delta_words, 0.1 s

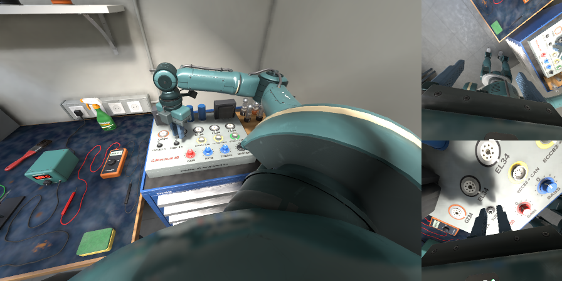R -123 354 398, 0 100 0, 84 0 -54, 21. L -344 -33 25, 0 100 0, 65 0 76, 110. Base. Head -49 44. Camera 457, 0 70 71, 100 0 0

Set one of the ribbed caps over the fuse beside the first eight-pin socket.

R right 39 up 7 away 21 ccw 7 open 10 L right 1 B500500500 E501500
